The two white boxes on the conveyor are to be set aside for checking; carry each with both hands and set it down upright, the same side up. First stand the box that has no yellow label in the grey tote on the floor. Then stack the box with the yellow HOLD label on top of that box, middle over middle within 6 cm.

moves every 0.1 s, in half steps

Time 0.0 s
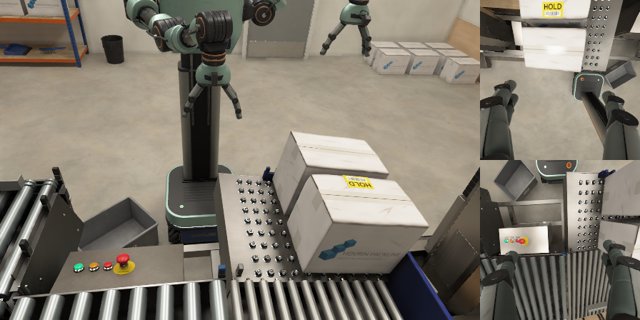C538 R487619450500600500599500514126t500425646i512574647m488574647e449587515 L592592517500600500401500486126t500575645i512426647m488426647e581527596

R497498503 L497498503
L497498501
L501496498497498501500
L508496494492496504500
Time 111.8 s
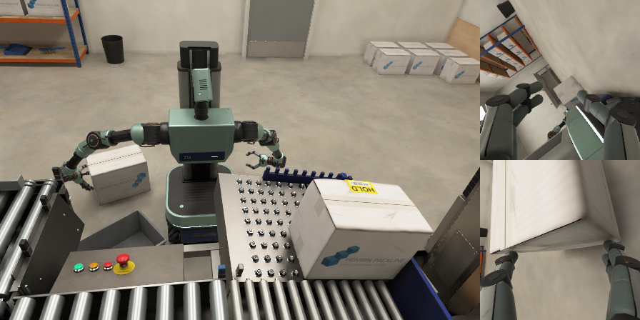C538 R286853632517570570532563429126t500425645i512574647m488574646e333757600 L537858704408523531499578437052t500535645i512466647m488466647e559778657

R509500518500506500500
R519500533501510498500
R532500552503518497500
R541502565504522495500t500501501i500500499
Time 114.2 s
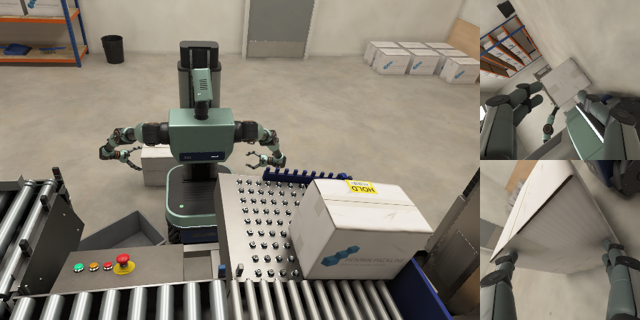C538 R354854688577546543503565424126t500425645i512573647m488574646e355770631 L537858704408523531499578437052t500535645i512466647m488466647e559778657

R583504524501514490500
R582504519501514490500
R583504515501514490500
R586504514501514490500
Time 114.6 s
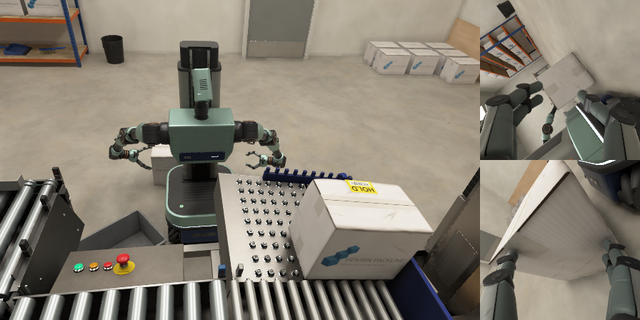C538 R370855692584540537502566425126t500425646i512573647m488574646e360772635 L537858704408523531499578437052t500535645i512466647m488466647e559778657

R584502512501512490500t500503501
R585504510502512488500
R584504507500512487500i500500499
R585504503500512485500i500500499
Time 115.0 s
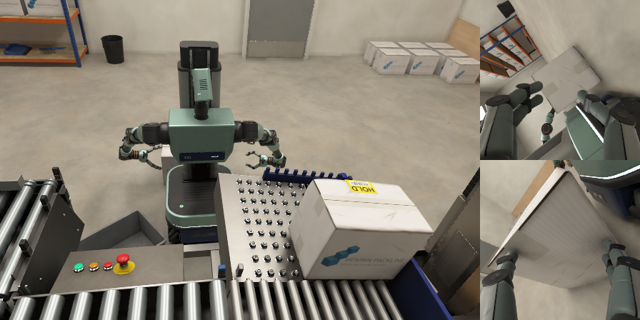C538 R387855694590531531503566425126t500425646i512574646m488574646e367774639 L537858704408523531499578437052t500535645i512466647m488466647e559778657

R584504501502510488500i500501500
R587504498502510486500i500500501
R585504495502508486500t500503501
R580506491500508485500
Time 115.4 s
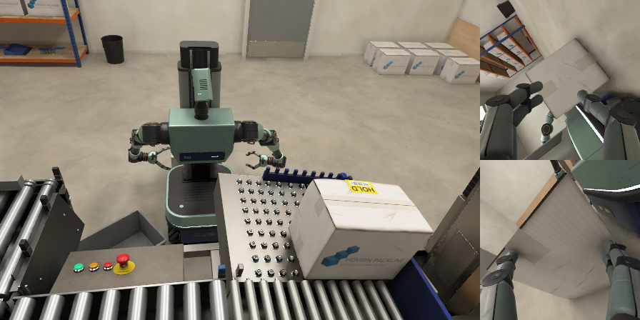C538 R403855693594521526506567426126t500425646i512575646m488574646e374778641 L537858704408523531499578437052t500535645i512466647m488466647e559778657

R574504490500506487500
R562504490501504490500i500498501
R546502493502504492500
R531502493
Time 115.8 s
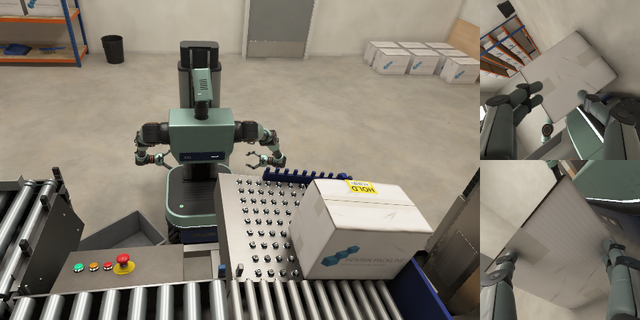C538 R414856691596513524509567426126t500425645i512575647m488574646e380780641 L537858704408523531499578437052t500535645i512466647m488466647e559778657

R500502492501502498500
R477500493t500503501i500498500
R475500494t500501500i500499500
Rt500499499i500501499
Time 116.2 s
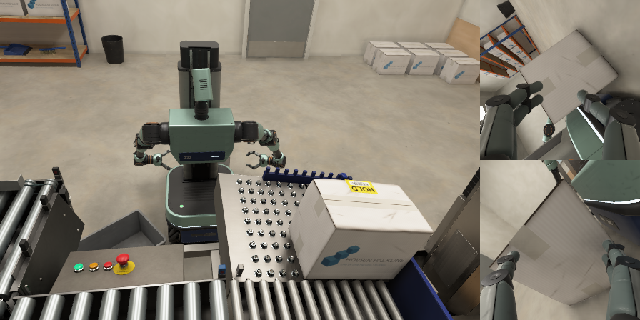C538 R411856690596513523509567426126t500427646i512573647m488574646e379783639 L537858704408523531499578437052t500535645i512466647m488466647e559778657

Rt500498499 L500498500
hold
R497498501500498500500t500504500i500496500m500495500
R484496510499496504500t500513500i500487500m500488500 L497496503503500499500
R466490516496492507500m500488500 L493492510504500499500
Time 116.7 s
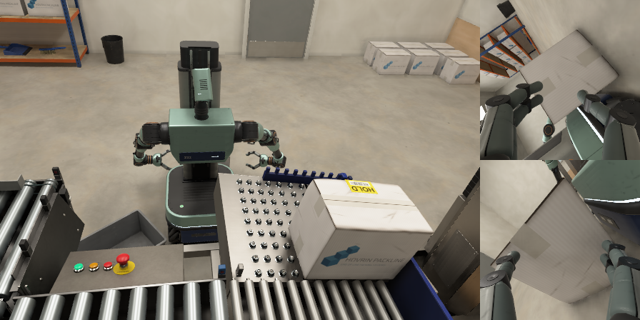C538 R410856691596514524509566426121t500431646i512569647m488569647e378782639 L537858704408523531499578438052t500535645i512466647m488466647e559777657

R445484521491488508500t500510500i500489500m500489500 L488486519506498500500
R435480522487484507500t500507500i500489500m500489500 L482482524508498500500
R439482514480484502500t500505500i500488500m500488500 L475480528508496500500
R458486506475486494500t500505500i500488500m500489500 L468480528508496502500
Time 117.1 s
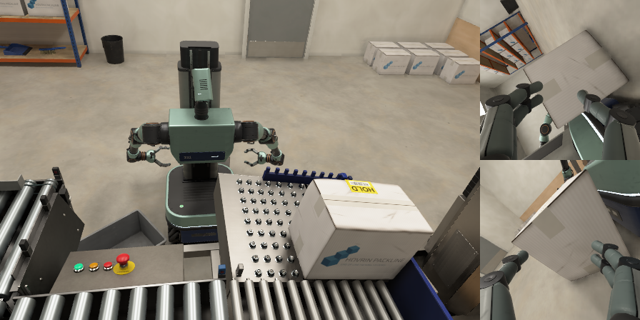C538 R397852695592521533515559421094t500442646i512554647m488554647e372775641 L533855709407521531500582442052t500535645i512466647m488466647e557776659

R487488500474492490500t500505500i500488500m500489500 L459482525509494505500
R511486504474500488500t500507500i500488500m500488500 L444482525509492505500
R540484512478512491500t500508500i500488500m500488500 L430484518506490506500
R562484517483520495500t500509500i500495500m500490500 L421486513506488506500
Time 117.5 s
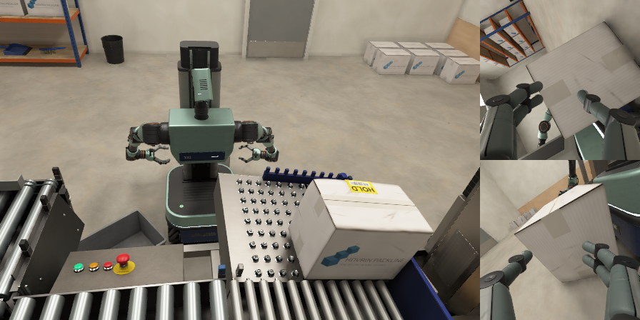C538 R399850697594520529518542411074t500449646i512540647m488541647e373775642 L522851714405516526500585447052t500535645i512466647m488466647e552776662

R562484517490520497500t500509500i500495500m500495500 L431490508505488506500
R548488513496514499500t500509500i500497500m500497500 L449492503503492505500
R525492506498508499500t500509500m500498500 L473496500501496503500
Rt500502500i500497500m500496500
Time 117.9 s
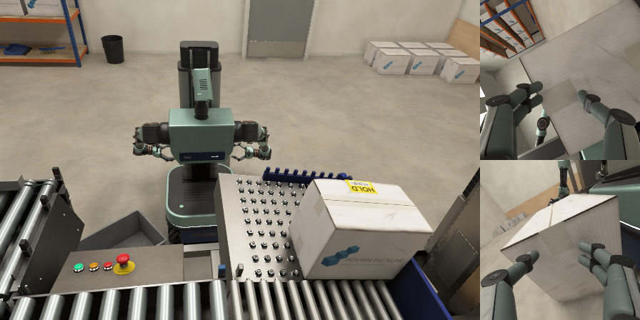C538 R409848699597520517509537408058t500460646i512535647m488535647e378776644 L510850715403513520500586449052t500535645i512466647m488466647e546777663

Rt500510498i500490498m500490498 L501498498
Rt500503499i500498499m500498499
Rt500502500i500502500m500502500
R500500500
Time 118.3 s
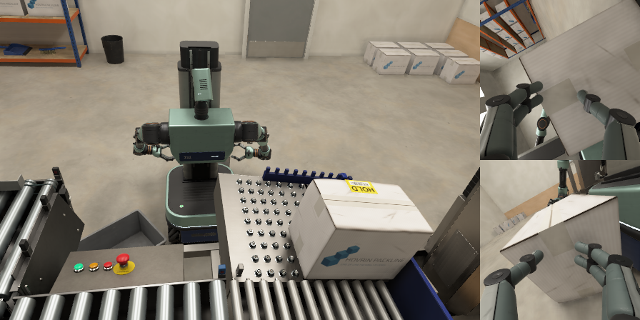C538 R409848699597520517508537408049t500465645i512531646m488531646e378776644 L510850715403513520501586449052t500535645i512466647m488466647e546777663

R500508500e500510500 L500506500e500510500
R501522498e499522502 L500522500e500526500
R501538498e501540498 L501540498e499544496
R501550498e505566485 L500550500e499560489
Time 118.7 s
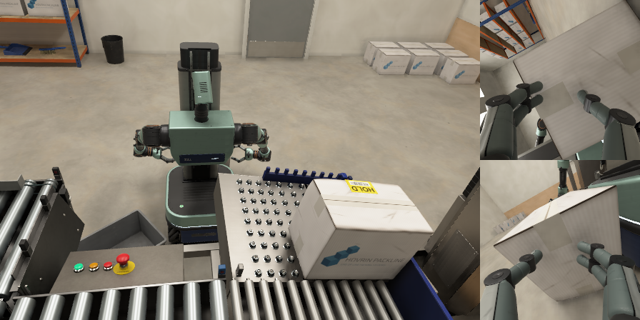C538 R409853699597520517508537408053t500464646i512534646m488534646e378781644 L510855715403513520501586449052t500535645i512466647m488466647e546782663

R500552500e508580475 L500552500e498566485
R500546500e504562487 L498546499e498554493
R500540500e500542500 L500540500e500542500
R500540500e499538504 L500540500e499540502
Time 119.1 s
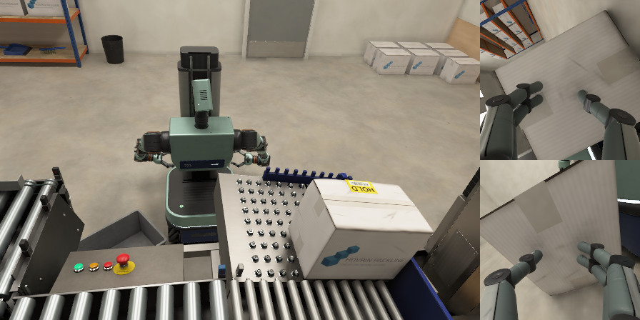C538 R409863699597520517508537408053t500464646i512534646m488534646e379794641 L510865715403513520501586449052t500535645i512466647m488466647e546794661

R500534500e497522516 L500534500e501530511
R500520500e495500524 L500520500e501510517
hold
hold
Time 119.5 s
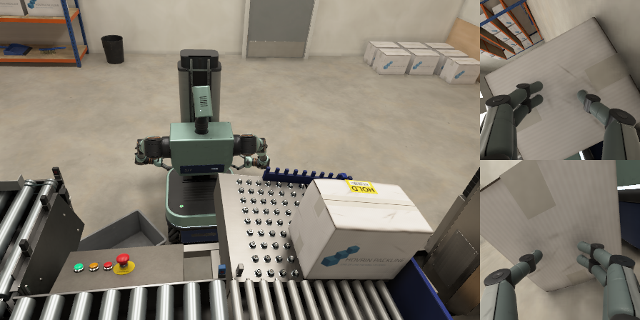C538 R409868699597520517509537408053t500464646i512534646m488534646e378796644 L510870715403513520501586449052t500535645i512466647m488466647e546797664

hold
hold
hold
R511502499506498500500 L490496497510500501500
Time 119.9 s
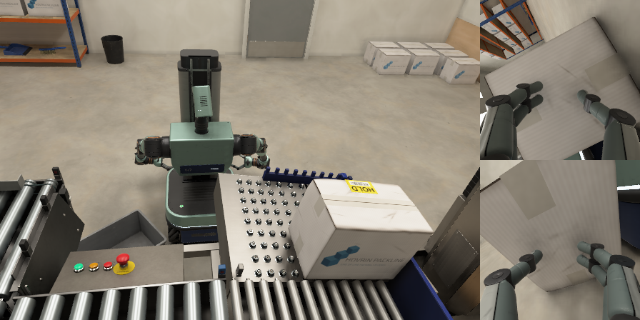C538 R409868699597520517509538408053t500464646i512534646m488534646e378796644 L510870715403513520501586449052t500535645i512466647m488466647e546797664

R521506498513498500500 L482494497518500502500
R523504499 L482494498516500501500
R517500499504500501500 L484496497
R512498502502500501500 L489498496
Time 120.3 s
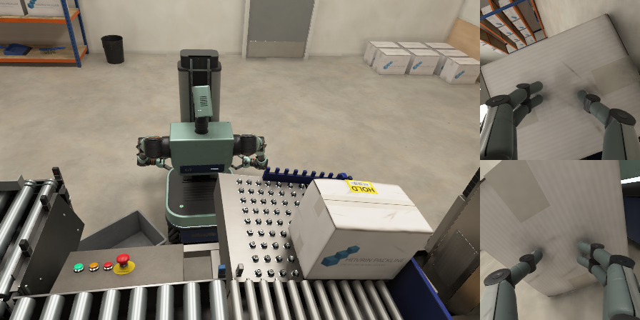C538 R413869699596519519510543410052t500464645i512534646m488534646e379795646 L507869715403510522500590457052t500535645i512466647m488466647e545796665

R515498500 L489500496
R519498500 L486500498
R523498501 L482500497499498502500
R527498502501504498500i500500501 L478498495
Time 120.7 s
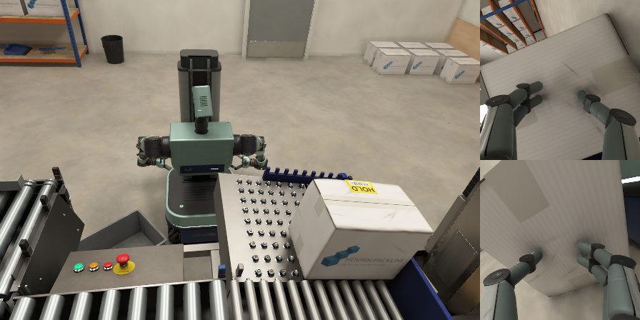C538 R413869699596519520510543410052t500465645i512535646m488534646e379794647 L506870714403510522500590457052t500535645i512466647m488465646e544795665

R529498503 L474498496
R532498504 L470498495t500501501
R535498502 L468500494t500501501
R537498503 L468500494499496502500
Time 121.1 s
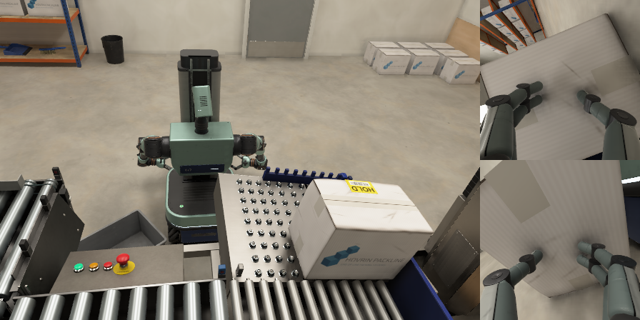C538 R413869699596518520510543410052t500465645i512535646m488534646e380794646 L506870714403511522500590457052t500535645i512466647m488465646e544795666

Ri500499502 L466500496
Rt500499502
L466498496499498504500t500502502m500501502
hold
Ri500499502 Lm500501502
R537496503 Lt500502502
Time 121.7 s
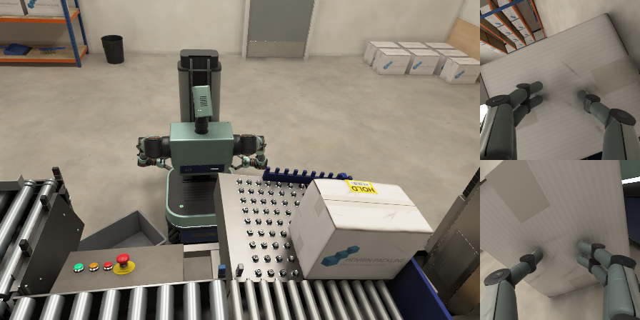C538 R413869699596518520510543410052t500465645i512535646m488534646e380794646 L506869714403511521501590457052t500535645i512466647m488466646e544795666

R536490505499506496500i500498503 L466492496499494504500
R536480505500506492500 L466480496498488506500
R536464507504508487500 L465462499499480510500
R532452512507506483500t500496502i500496502 L461448503505476512500m500496503
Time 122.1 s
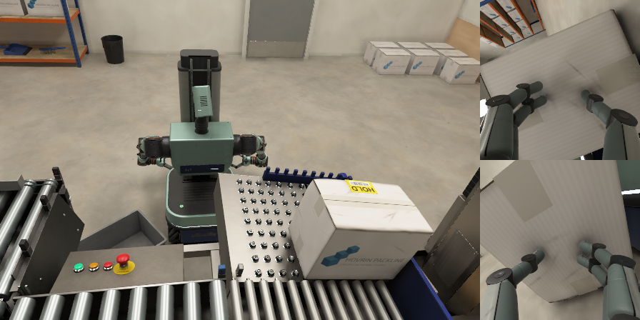C538 R414864699598512516510544411051t500468645i512537647m488534646e380795646 L506865714401508512503590457056t500542647i512466647m488473645e545795666

R528452519517504484500 L457446512513480510500t500495499i500502500m500496502
R524460522526500491500t500494501i500495501 L454454519522490509500t500488498i500507499m500499501
R524470524528498496500i500494501 L454464521529498509500t500479496i500512498m500504500
R521476527531496501500t500493501 L454470519531500508500t500472494i500516497m500508500
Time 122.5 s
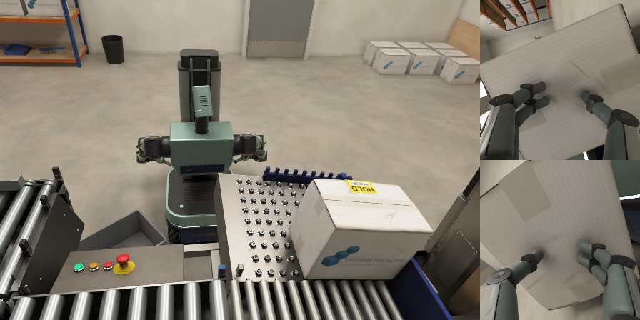C538 R412857702599505516510558419051t500466646i512536646m488533646e379795646 L504857719400504507502596473044t500537645i512474645m488478642e544794667

R521482527530496503500i500494502m500501500 L457472518531502508500t500477496i500509498m500503502
R521484526531494501500 L458474514531502508500t500488498i500501500m500496503
R521486526531494501500t500496500 L461476511531502508500t500500501i500493501m500488505
R521486526531492501500i500492501 L462478509532502506500t500505503i500491502m500485506
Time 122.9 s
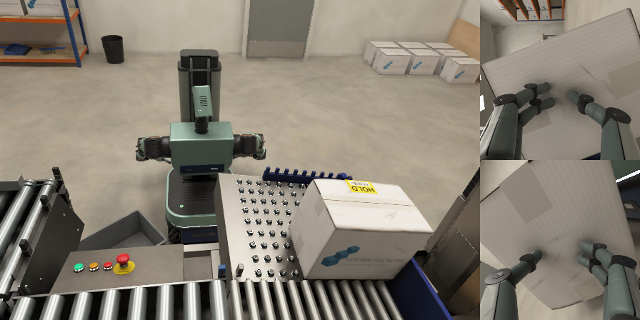C538 R411856705598505518508575435055t500464646i512539647m488535646e379795646 L502852722400500510499600495024t500522641i512477645m488486640e543792668

R523488520525494501500i500490501 L463484503525500506500t500508503i500492501m500484506
R524490516517494499500t500502499i500495500m500498500 L465488499517500505500t500509503i500494501m500483506
R527492513t500507499i500493500m500495500 Lt500510503i500495501m500482506
R529492513504496495500t500511498i500489499m500492499 Li500495501
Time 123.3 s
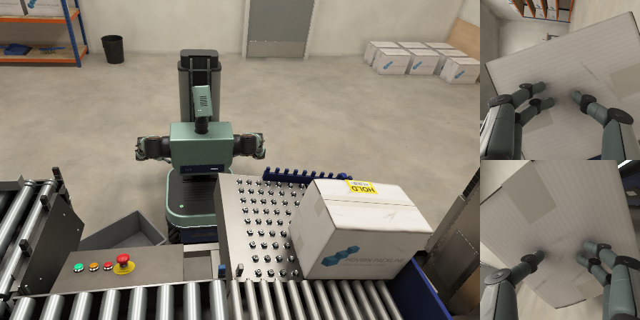C538 R410855706598505521508581442052t500470644i512546646m488532646e378794646 L501851723401498511499600506032t500527642i512470646m488485640e542792668

Rt500509498i500484499m500492498 Lt500508503m500482506
R529492509t500504500i500482500m500495499 Lm500482506
Rt500497501i500483500m500500501 Li500498500
Rt500492503i500485501m500503501
R529492509t500490503i500486501m500505501 Lt500504502
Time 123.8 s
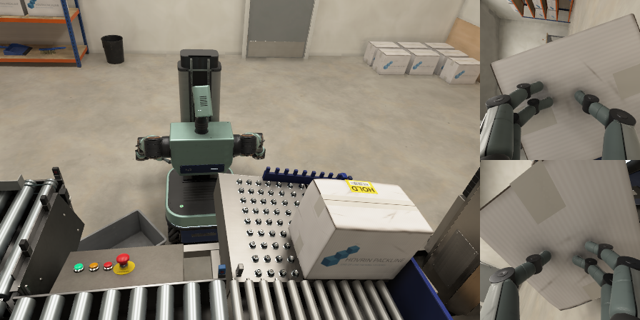C538 R410855707598506521508581442041t500478642i512546645m488526645e378794646 L501851723401498511499600506039t500531643i512467646m488483641e542791669

R529492507498498493500t500489503i500487501m500506501 L473496494494496505500
R530494505492498493500i500488501 L473500492488496505500
R534496500482500492500t500489503m500505501 L474506488478496504500
R535498496474502490500i500489501 L478510483470496501500
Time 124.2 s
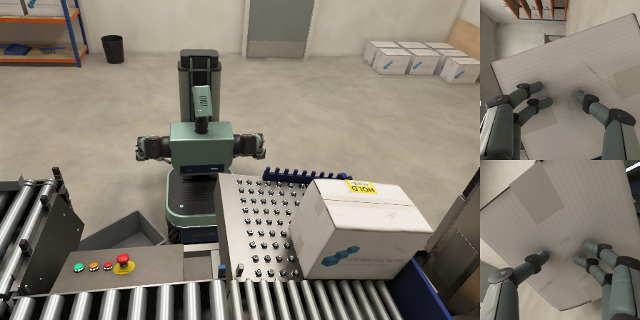C538 R411856705598506519508575434044t500476642i512544646m488529645e378794646 L501853723400500510500600496040t500531644i512467646m488482641e542792668

R538500493470502489500 L479514479466496502500
R538502491468500488500t500490503i500490501m500505501 L480516477466496502500
R538504491468500490500 L481516475466494502500
R539510489467500492500 L482520471466496502500
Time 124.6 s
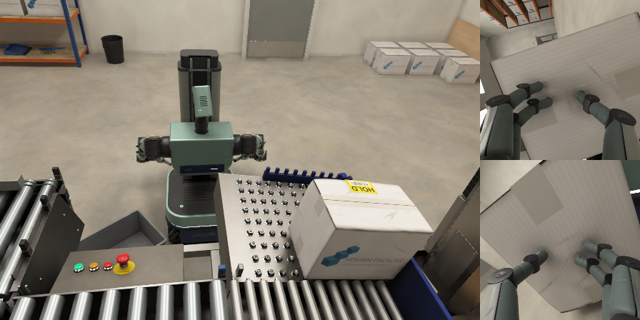C538 R413858702598506516510557418046t500473643i512544646m488529645e379794646 L504857718400505507502596471041t500533644i512467646m488482641e543793667

R541522490470500497500 L482530469468502501500
R541532490472498502500 L482538469473506500500
R535536494481496507500 L477540478484512499500
R534534500490494512500 L474540488492518498500m500486505
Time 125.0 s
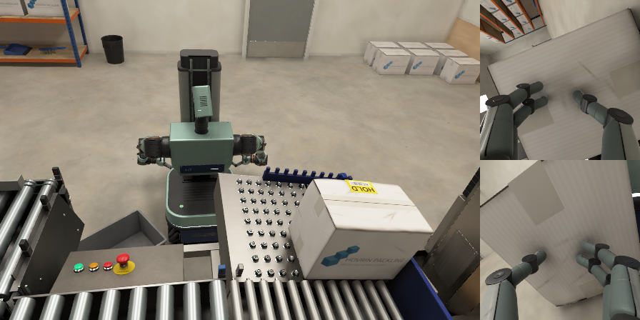C538 R414865699598513517510544411049t500470643i512540646m488533646e380796646 L505864714401508513501591458040t500527643i512467646m488472643e544795666

R533530502496496511500 L473538492497516497500
R534518504498498508500 L471530493499512497500
R532518504 L470520495499506497500
L470514497
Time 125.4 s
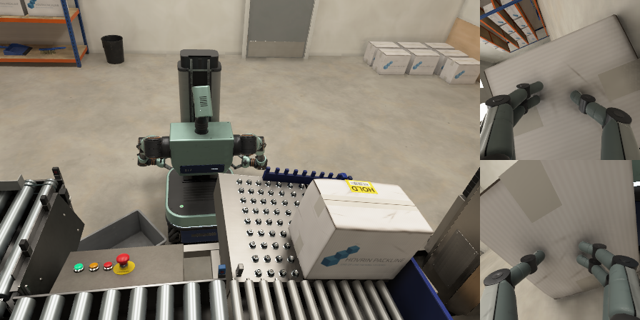C538 R414868699597516519510544411049t500468644i512536645m488533646e380794646 L506868714403508521498591458043t500524642i512467646m488462645e544795665

R534508504499502504500
hold
hold
R524506503 L480506498
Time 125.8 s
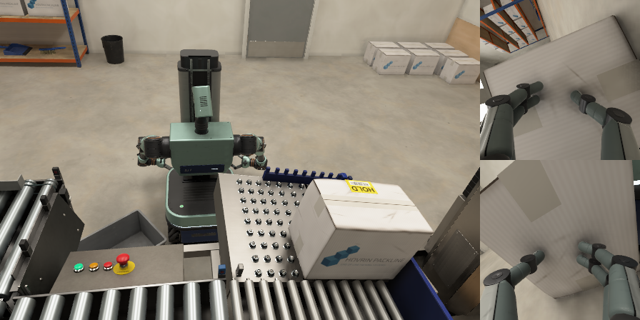C538 R414868699597517519510544411049t500468644i512535645m488533646e380794647 L506869714403508521498591458044t500525642i512467646m488461645e544796665

R512506502t500494502i500502502m500504501 L491506501499500497500t500514503i500496500m500502501
R504506501t500488502i500508502m500510501 L501506503t500519503i500490500m500496501
R494504500497500503500t500484501i500513501m500513500 L510504501t500522502i500487500m500491500
R485502500t500484501i500513500 L516500501501502498500t500519501i500489500m500491500
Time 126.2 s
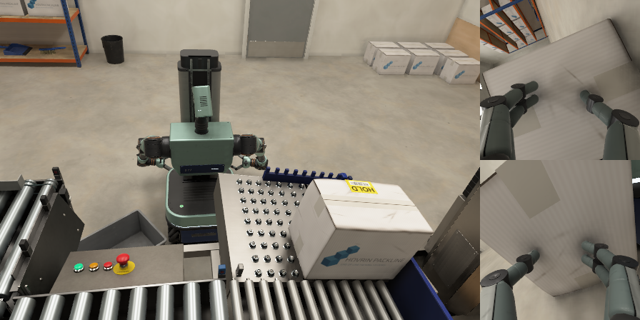C538 R413869699597518519510543410069t500457645i512543647m488543647e379795646 L507870714403509521499590457069t500543645i512457646m488457646e545797664

R482498497497500501500t500489500i500507499 L520498502501502498500t500511500m500494500
R488496492484500497500t500496500i500503500m500503500 L516500497503500499500t500504500
R495494488471498493500t500499500 L509504490503498499500t500500501
R500494485463498491500t500501500 L507504485504496499500t500499500
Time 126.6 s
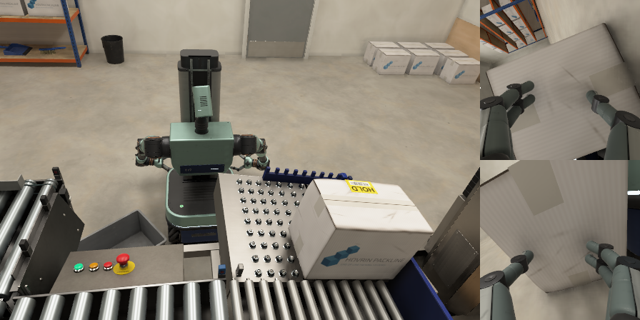C538 R410869697597517517512529405080t500450645i512548647m488547647e378796645 L510870714403510521500591458080t500550646i512453646m488453646e546798663

R502492486465498491500 L506504487504496499500
R500494492479500493500 L503502490
R499498496492500498500
R501500498
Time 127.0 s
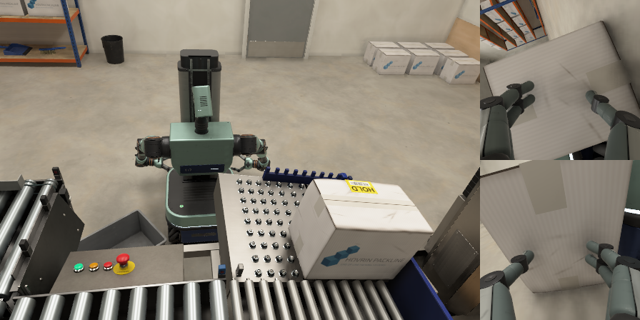C538 R411868696597516515513516402080t500451645i512548647m488547647e378796645 L511871712402510520501592460079t500549645i512453646m488453646e547799662

hold
hold
R508498500 L492498498
R515498500 L486498498
R516498501 L482498497
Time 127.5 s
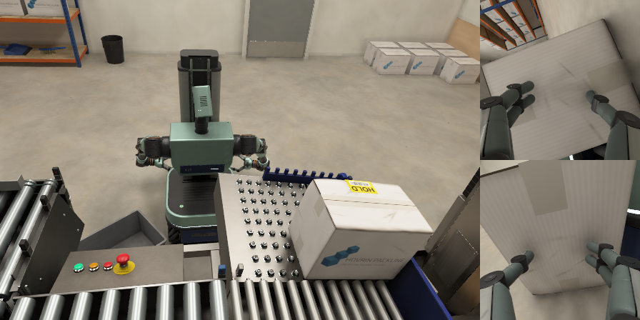C538 R412868696597516515513516402080t500451645i512548647m488547647e379795646 L509871712402510520501592460079t500549645i512453646m488453646e546798663

R516498503 L484498497
R514498502 L488498498
R512498502i500499500 L490498499
R516498503 L488498498502498501500
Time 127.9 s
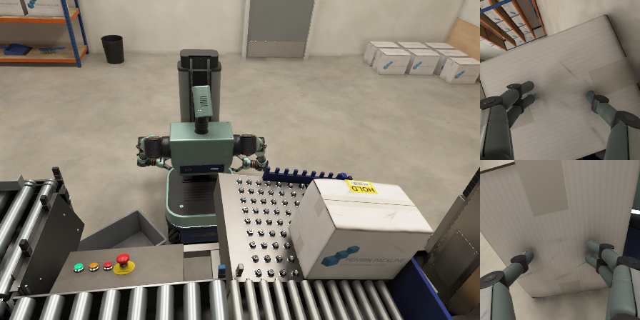C538 R414868696597516515513516402080t500451645i512549646m488547647e379794647 L507871711402510520501592460079t500549645i512453646m488453646e545796665

R520498502t500501500 L484498497
R522498503501502498500 L480498496
R524498503i500498501 L478498495m500499501
R527498502t500501501i500497501 L478498495
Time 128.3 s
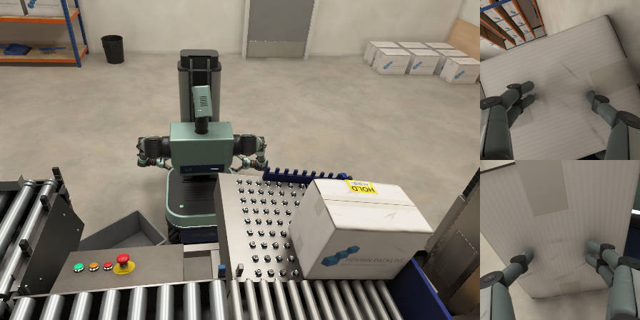C538 R414868696598516515513516402080t500451645i512549646m488547647e380794646 L507871711402510520502592461079t500549645i512453646m488453646e545796665

L476500495499498502500t500499501
hold
R526498504t500502501
Ri500497502 L476498497
Rt500502501
Ri500496502 Lm500499502
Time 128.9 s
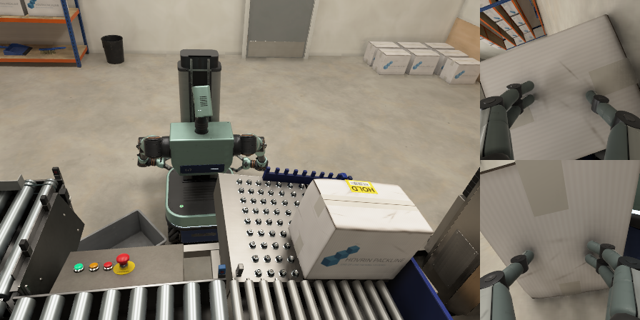C538 R414868696598516516513516402080t500451645i512549646m488547647e380794646 L507871711402510519502592460079t500549645i512453646m488452646e545796665

R526494504501502498500t500502501 L476494497499496502500
R526490504501502496500 L476490497499494504500m500499502
R526482504500502494500t500502501i500495502 L476482497499492504500
R526476504500502492500t500502501 L476476497499490504500t500497501
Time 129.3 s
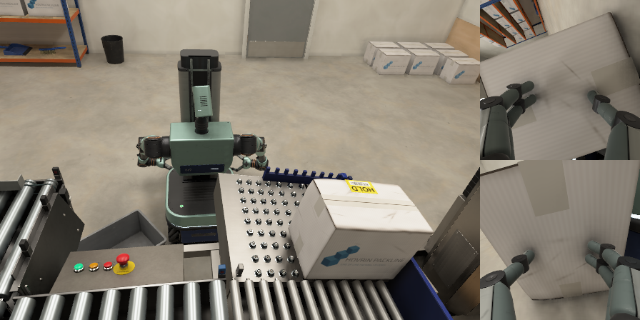C538 R414866696598513515513515402080t500452646i512550646m488547647e379794647 L507869711402508516501592460081t500552646i512453646m488456646e545796665

R525474506503502490500i500494502 L475474500499488502500t500496501m500495502
R525476506503502490500i500493502 L475476500501488503500t500495500
R525478508503502490500i500492501 L475478500501490503500t500494500m500493501
R525482508t500502500i500497501m500498500 L473484500t500494500m500492501
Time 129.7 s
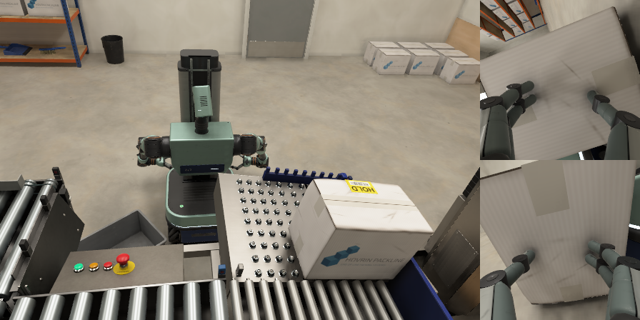C538 R415863696599507515513516402079t500452646i512550647m488547647e379794646 L507865711401506510502592460080t500551646i512453646m488455647e545795665

Rt500505500i500495500m500495500 Lt500494500
R524494505501500498500t500508499i500493500m500493500 L475494500t500494500m500492501
R524496503i500493500m500496500 Lt500493500
Rt500504500i500493501m500499500 Lm500492501
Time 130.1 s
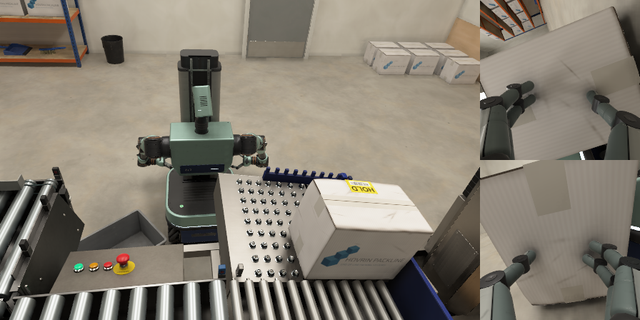C538 R415862696599506515514516402076t500454645i512552646m488543647e379794646 L507864711401507510502592460079t500550645i512453646m488454647e545794666

Rt500502501i500492501m500501500 Lm500492501
R524492505503502499500t500500501i500493501m500502500 L475494500502496501500m500492501
R522484509505502497500i500494501m500503500 L473486506504494501500t500494501m500492501
R520476517508502494500t500500501 L470476516508494502500
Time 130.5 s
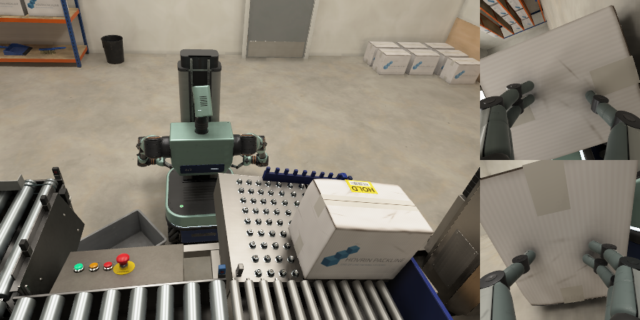C538 R414861697599505516515517403077t500453645i512551646m488543647e379794647 L507863712401506508503592462079t500548645i512453646m488452647e545794666

R515466526519500493500i500495501m500503500 L463462530518494503500
R509462530530500497500t500499500 L456454539528496505500
R507462531538498499500 L454454540536498505500
R510470528539498502500i500496501m500504501 L455462536538500506500
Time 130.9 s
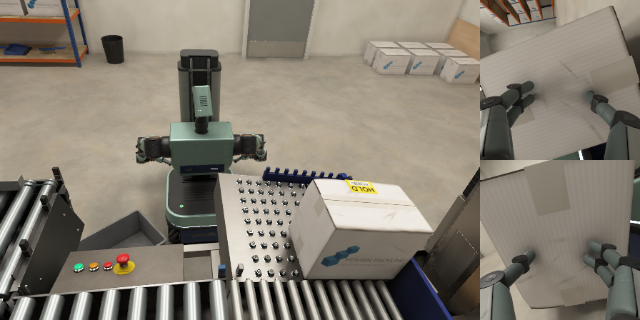C538 R411855702598500518517538409077t500453645i512551646m488544646e379794646 L503855720400503508501598482079t500548646i512453646m488452647e544793667

R511476524541498504500 L457466531540502506500
R512480523540498506500 L459468523540504506500
R512482523540498506500 L461470517539504508500
R511484524539498508500 L460472513539504508500m500492500
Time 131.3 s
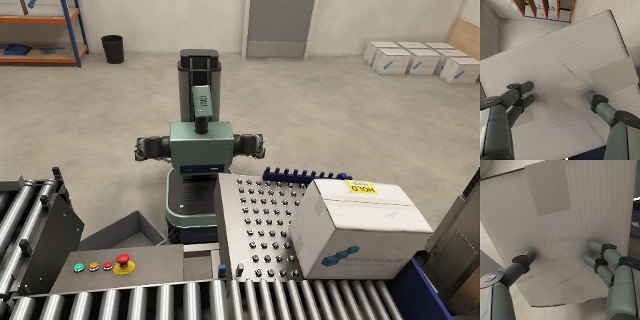C538 R409852706598500520516563424077t500454645i512552646m488544646e378795645 L500850725401497511498599511079t500549646i512453646m488453647e542793668

R511486520539498510500m500503500 L460476506539504508500
R511488518539498510500 L461476503540502506500
R510490514541498509500 L461478496540498506500t500495500
R512490508539500508500 L463480493540496506500
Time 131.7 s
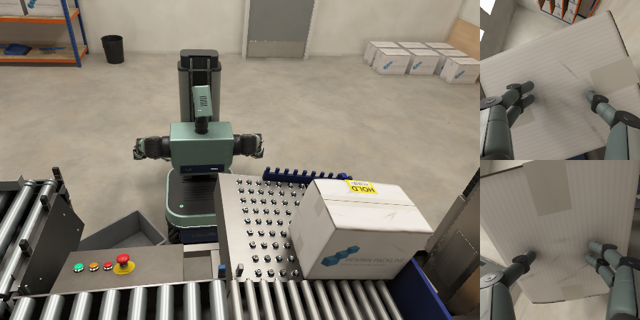C538 R406851708597500523513582445078t500455644i512553646m488547647e377795645 L498847725401491510496592539079t500549645i512453646m488452646e540793668

R511492504539500508500 L462482486540496506500
R512492502540500506500 L465484485541496504500
R513494498540500506500 L466486483539494504500t500495501
R513494498540500506500 L466490481539492502500
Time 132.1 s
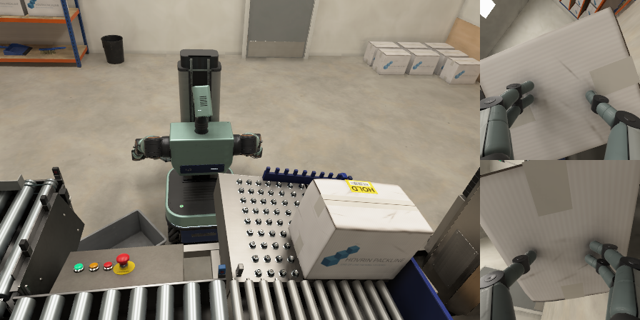C538 R403850706597498524509595471078t500455644i512553646m488547647e376795644 L495845722401488504493577563080t500549645i512453646m488452646e539793668

R515494500539500508500 L467492479539494502500
R515496500539498508500 L467494479541494502500
R516496501539498508500 L469498480541496502500m500494501
R516496503539498508500 L471500480541496502500
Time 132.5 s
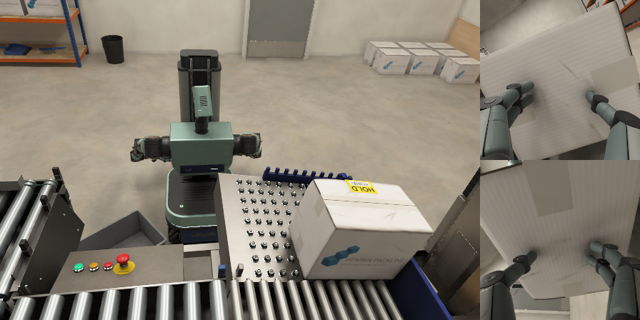C538 R402850705597497525504600499077t500456644i512554646m488547647e375795643 L494846718401489498492556583079t500548646i512453646m488451646e539792669

R517492505539498508500 L469498484539496502500
R517490507539498508500 L470496489539496502500
R518488510539498508500 L471496493541496502500m500495501
R520488510539498508500 L471494497541496502500
